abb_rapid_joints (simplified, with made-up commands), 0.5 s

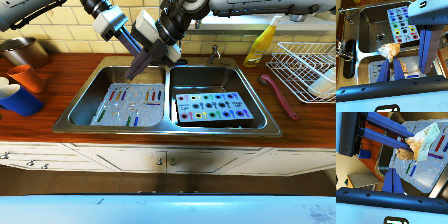R joints 117 18 -108 90 -40 42 -134, 469 125 271, 3 71 -70, 14 -70 -70, 1. L joints 104 31 -89 64 -53 84 -56, 563 88 272, -4 -58 -82, -100 3 2, 11. Torso joints 301. Base. Head 0 52. Camera 145 0 489, 61 0 -79, 0 -100 0
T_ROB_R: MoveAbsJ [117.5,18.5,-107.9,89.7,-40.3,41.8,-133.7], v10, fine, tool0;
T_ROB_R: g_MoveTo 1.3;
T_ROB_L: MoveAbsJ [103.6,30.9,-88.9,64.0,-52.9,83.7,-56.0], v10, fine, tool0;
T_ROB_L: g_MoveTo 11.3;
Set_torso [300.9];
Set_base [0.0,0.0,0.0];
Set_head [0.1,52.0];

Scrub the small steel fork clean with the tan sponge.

T_ROB_R: MoveAbsJ [117.6,18.3,-107.8,90.3,-40.1,41.9,-133.4], v20, fine, tool0;
T_ROB_R: g_MoveTo 0.0;
T_ROB_L: MoveAbsJ [101.1,27.9,-88.9,62.7,-55.2,80.0,-56.3], v80, fine, tool0;
T_ROB_L: g_MoveTo 7.6;
Set_base [-0.1,0.0,0.0];
